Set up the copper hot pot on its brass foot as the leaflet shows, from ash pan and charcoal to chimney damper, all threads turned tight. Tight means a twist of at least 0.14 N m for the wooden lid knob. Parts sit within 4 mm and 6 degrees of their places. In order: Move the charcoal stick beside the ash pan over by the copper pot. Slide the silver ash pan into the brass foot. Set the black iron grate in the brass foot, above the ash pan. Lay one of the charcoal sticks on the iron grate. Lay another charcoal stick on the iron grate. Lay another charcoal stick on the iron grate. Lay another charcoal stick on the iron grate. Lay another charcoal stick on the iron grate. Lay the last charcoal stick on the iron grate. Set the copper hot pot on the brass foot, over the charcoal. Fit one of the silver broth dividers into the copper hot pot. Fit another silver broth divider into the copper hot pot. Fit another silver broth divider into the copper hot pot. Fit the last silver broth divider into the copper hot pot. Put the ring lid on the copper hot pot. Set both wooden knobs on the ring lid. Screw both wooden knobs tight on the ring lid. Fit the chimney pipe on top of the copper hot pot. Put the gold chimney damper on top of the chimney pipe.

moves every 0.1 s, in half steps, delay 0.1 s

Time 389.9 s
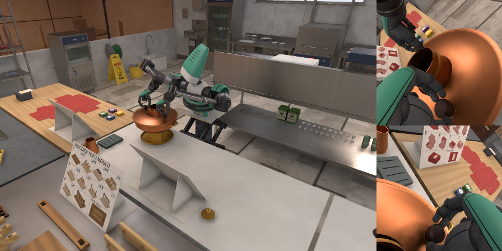C529 R424691666500600500402500517031t515524624i524569625m506569625r490540566l478539559e421638742 L464690632499600500568501427031t515477624i524432625m506431625r490460566l479461559e558664612

Rt500499500i500496501m500500499 L500498500500506500500i500505500m500505500
Ri500496500 L501500499499514499500t501500500i500501500m500501500e492494503
Ri500495500 L501500499499532499500t501491499i499504499m500504498r500500499
Rt500508498i499497499m500496499 L503500500500544500500t502482496i499508497m500508496r500500497l500499498
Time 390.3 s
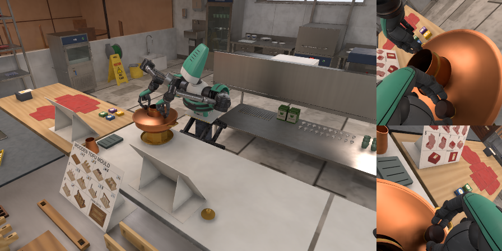C529 R424691666500600500402500517028t515524625i524565626m506568625r490540566l478539559e421638742 L464690633500600500565500424028t515479624i524436626m506435626r490460566l479461559e557664613

Rt501516496i499495498m500493498r500500498l501501498 L503500500500534500500t502477494i498511496m500511495l501500497
Rt501514497i499496498m500494499r500500497 L500500500500514500500i499511496r500500497
Rt501515497i499495499m500494499l501501497 Lt500478494i498513496m499511496r500500497l501499497
Rt501517496i499493498m500493498r500500497l501500497 Lt499479494l501500498
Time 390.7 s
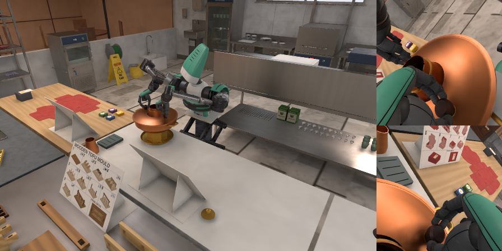C529 R424691666500600500402500517025t515525624i524564625m506566625r490540564l479539558e421638742 L464690632499600500547500412025t517475624i523436625m506436625r490460563l479461557e552665613

Rt501517496i499492498m499492497r500500497 L501500501500502500500r500500497l500500498
Rl500500498 L500500500500516500500t499478494m500510496r500500497l500500498
Rr500500497l500500498 L500500500500528500500
Rl500500498 L500500500500522500500
